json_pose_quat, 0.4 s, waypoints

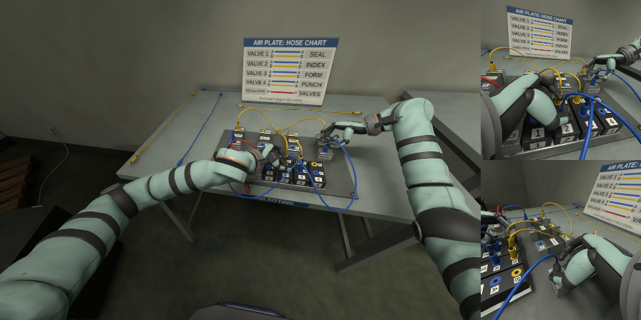R 631 -194 68, -42 56 -72, 80 60 0, 3, tips 16 27 90, 16 49 91, 5 36 59. L 539 -65 69, 10 -80 -59, -100 -9 -4, 4, tips 16 -26 90, 15 -50 91, 5 -37 59. Base. Head 9 33. Camera 199 13 422, 68 12 -72, 14 -99 -3
{"right": {"position": [0.631, -0.194, 0.068], "rotation": [0.335, -0.413, -0.830, -0.168], "gripper": 0.003, "thumb": [0.016, 0.027, 0.090], "index": [0.016, 0.049, 0.091], "middle": [0.005, 0.036, 0.059]}, "left": {"position": [0.539, -0.065, 0.069], "rotation": [0.293, 0.653, -0.607, 0.346], "gripper": 0.004, "thumb": [0.016, -0.026, 0.090], "index": [0.015, -0.050, 0.091], "middle": [0.005, -0.037, 0.059]}, "base": [0.000, 0.000, 0.000], "head": [0.149, 0.581]}

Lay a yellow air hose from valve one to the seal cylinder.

{"right": {"position": [0.635, -0.219, 0.122], "rotation": [0.325, -0.422, -0.830, -0.164], "gripper": 0.010, "thumb": [0.014, 0.023, 0.090], "index": [0.015, 0.057, 0.092], "middle": [0.005, 0.036, 0.063]}, "left": {"position": [0.532, -0.027, 0.115], "rotation": [0.289, 0.651, -0.612, 0.344], "gripper": 0.010, "thumb": [0.014, -0.023, 0.091], "index": [0.015, -0.056, 0.092], "middle": [0.005, -0.036, 0.062]}}
